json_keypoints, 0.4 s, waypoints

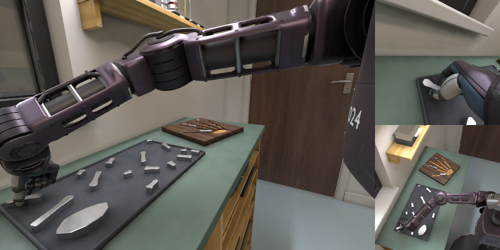R 651 28 23, 26 22 -94, 65 -76 0, 6, tips 13 25 104, 13 51 105, 6 37 62, -8 34 55, -17 33 50. Base. Camera 202 182 260, 40 -88 -26, -91 -40 -2
{"arm": {"points": [620.8, 2.1, 136.2, 643.0, 38.1, 23.1, 659.9, 18.3, 23.1], "thumb": [12.6, 25.0, 104.3], "index": [13.3, 50.7, 105.0], "middle": [5.6, 36.5, 61.9], "ring": [-7.9, 34.0, 55.0], "little": [-17.5, 32.6, 49.9]}, "base": [0.0, 0.0, 0.000]}

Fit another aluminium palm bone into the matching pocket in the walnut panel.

{"arm": {"points": [620.4, 2.5, 139.2, 644.1, 36.7, 26.1, 658.1, 20.4, 26.2], "thumb": [12.6, 29.0, 104.3], "index": [13.2, 46.8, 104.9], "middle": [5.6, 36.6, 62.1], "little": [-17.8, 33.1, 49.4]}, "base": [0.1, 0.1, 0.000]}
